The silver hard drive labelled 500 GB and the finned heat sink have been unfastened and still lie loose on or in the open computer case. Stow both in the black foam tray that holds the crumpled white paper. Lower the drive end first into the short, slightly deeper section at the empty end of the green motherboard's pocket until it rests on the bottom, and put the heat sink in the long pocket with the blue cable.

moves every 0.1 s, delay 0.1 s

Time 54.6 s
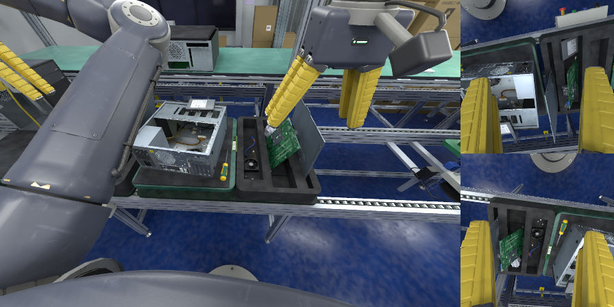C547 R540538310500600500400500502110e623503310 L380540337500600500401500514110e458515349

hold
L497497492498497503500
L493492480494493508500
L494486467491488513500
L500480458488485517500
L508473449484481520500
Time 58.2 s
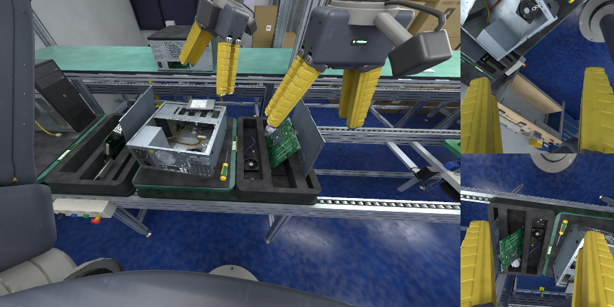C547 R540538310500600500400500502110e623503310 L487537355459591499567529432110e426484332

L487518558483514507500
L484517558482513500500e525514512
L484517559482513492500e518524517
L485520562484514484500
L486523565488515478500
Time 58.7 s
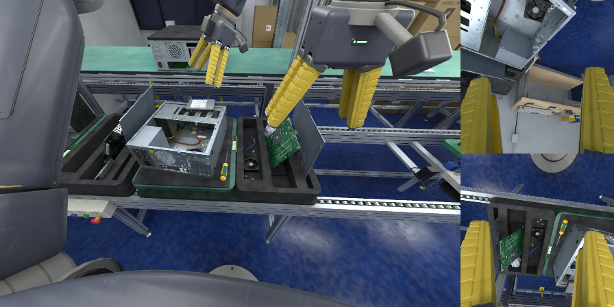C547 R540538310500600500400500502110e623503310 L480547385456588480547504412110e443487337

L486527567494516477500
L485530567500516478500
L488532563507517481500
L491533559513517483500
L494532552516515486500
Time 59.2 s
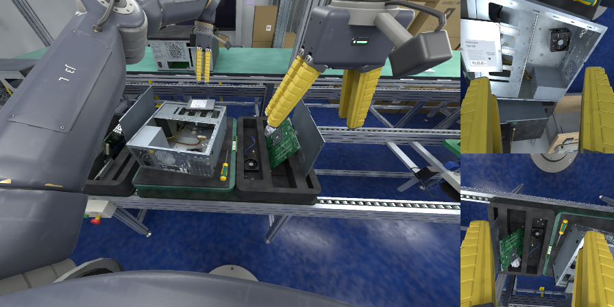C547 R540538310500600500400500502110e623503310 L473562418485598485518488402110e447510348

L496529543516513489500
L499524532514511492500
L500519522512509495500
L501511513508506497500
L501504506504503498500
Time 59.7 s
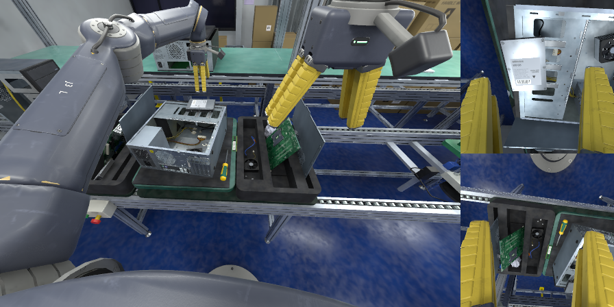C547 R540538310500600500400500502110e623503310 L471576436499600509497509400110e439521352

hold
hold
L500501501
L496508505
L491516509
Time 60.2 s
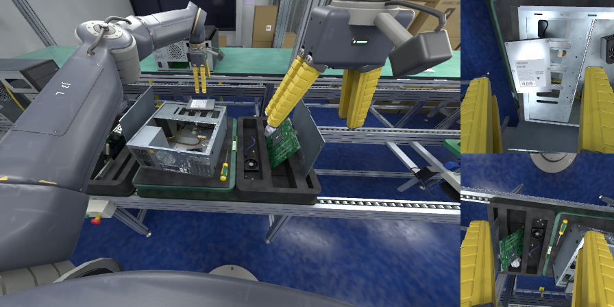C547 R540538310500600500400500502110e623503310 L471576437501599511496511401110e436522352

L486527515
L483534518500501499500
L485538517
L489536512
L494529507
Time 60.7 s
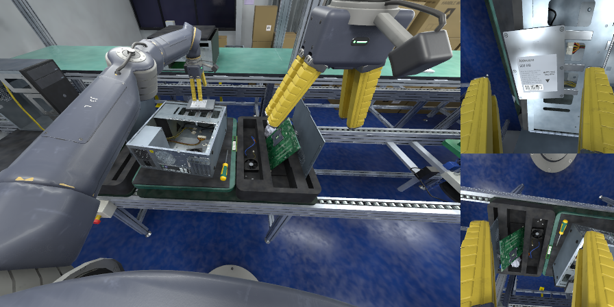C547 R540538310500600500400500502110e623503310 L464592444502599510495510401110e443534354

L498520503
L500510501
hold
hold
hold
L499507501501500500500
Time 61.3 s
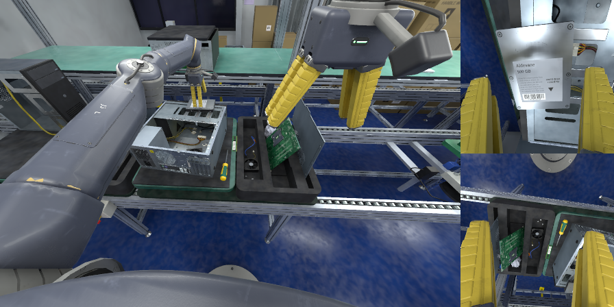C547 R540538310500600500400500502110e623503310 L463599446502599511495511401110e445540355

L499514501501500499500
L499517500
L500515500
L500513500
L500512500
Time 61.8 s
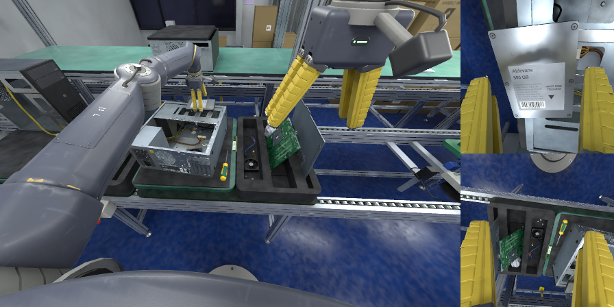C547 R540538310500600500400500502110e623503310 L463605446502599512495512401110e442543355

L500508501
hold
hold
hold
L500500500500500500470
hold
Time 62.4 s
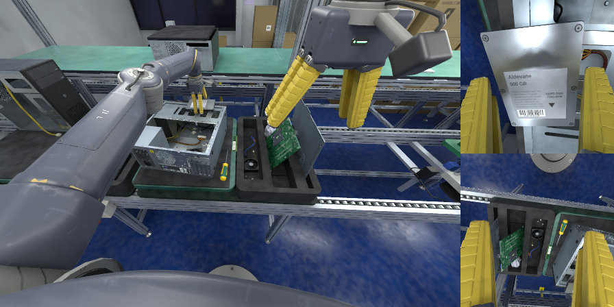C547 R540538310500600500400500502110e623503310 L463609446502599512495512401110e443545355

hold
hold
hold
hold
hold
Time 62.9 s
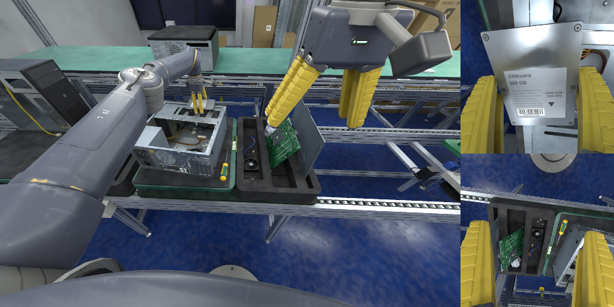C547 R540538310500600500400500502110e623503310 L463608446502599511495511401097e443545355

hold
hold
hold
R500506507500500500460 L501492500
R500512516 L501482499500500499500
R500519525500501500500 L504472494500500497500
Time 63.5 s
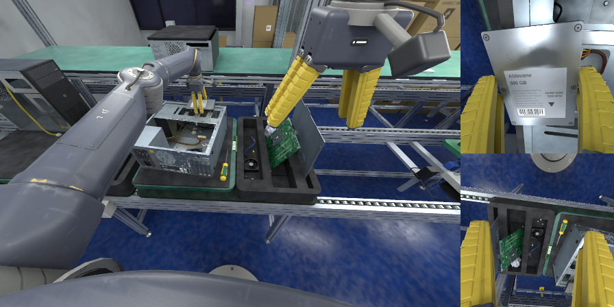C547 R540539311500600500400500502110e623504310 L463608446502599511495511401096e443545355

R500522530 L508471487499500495500
R500522529500501500500 L514477479499501492500
R501513517 L511488483499501493500
R500504505
hold
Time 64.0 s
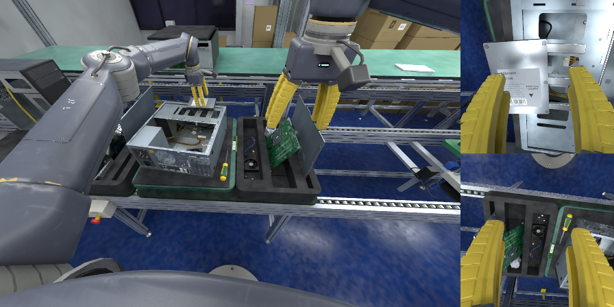C547 R540548323499600499400500503078e623510313 L468596439511599511496512401081e428535353

hold
R500500500500500500500 L498502505501500502529
L496504510502501503500
L496506513502501504500
L495506513502501504500
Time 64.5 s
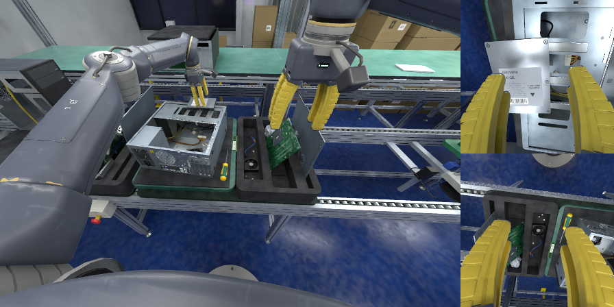C547 R540549324500600500400500503071e623510313 L467597441510599512495512401083e430536353

L495506513502501504500
L495506513502501504500
L496507512503501504500
L497510510
L497514506501500502500
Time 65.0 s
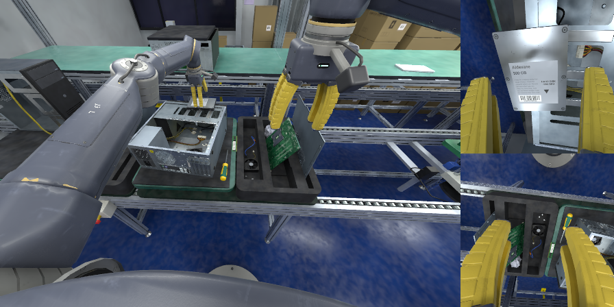C547 R540549324500600500400500503071e623510313 L464600448504599515492515401110e442540355

L499516503
L500515501
L500513499
L500508497499500500500
L499504493497500500500
